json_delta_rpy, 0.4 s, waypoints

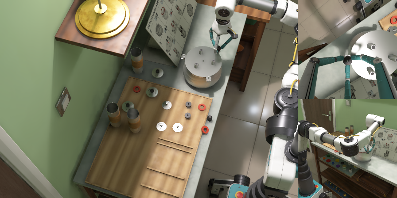R 370 -544 134, 0 0 -100, 91 41 0, 23, tips 0 -18 199, 16 9 199, -15 9 199. Base. Camera 287 607 1747, 17 -44 -88, -96 -29 -4

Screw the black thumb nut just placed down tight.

{"arm": {"position": {"x": 0.1, "y": -0.1, "z": 1.1}, "rotation": {"roll": 0.0, "pitch": 0.0, "yaw": 0.1}, "grip": 0.19, "thumb": {"thumb_x": 0.0, "thumb_y": -4.1, "thumb_z": 0.1}, "index": {"index_x": 4.1, "index_y": 2.3, "index_z": -0.2}, "middle": {"middle_x": -5.2, "middle_y": 2.4, "middle_z": -0.1}}, "base": {"forward": 0.0, "left": 0.1, "turn_left": 0.0}}
